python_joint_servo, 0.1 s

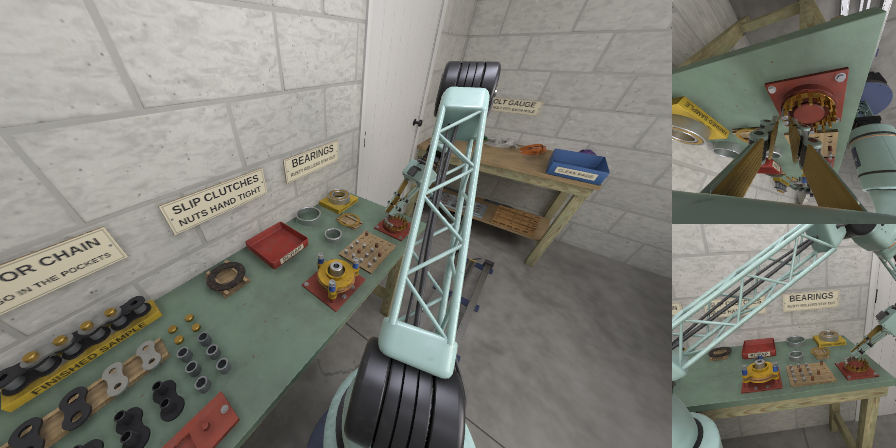R joints 72 55 74 25 84 31, 408 -703 75, 24 60 -77, -93 38 0, 21. Torso joints 26. Base. Camera 36 143 670, 51 -60 -61, -76 -65 0
arm.servo_j([1.254, 0.954, 1.293, 0.430, 1.474, 0.535])
arm.gripper.move(0.021)
torso.move(0.026)
base.move(0.000, 0.000, 0.000)

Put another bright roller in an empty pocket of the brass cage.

arm.servo_j([1.260, 0.900, 1.388, 0.451, 1.424, 0.542])
arm.gripper.move(0.025)
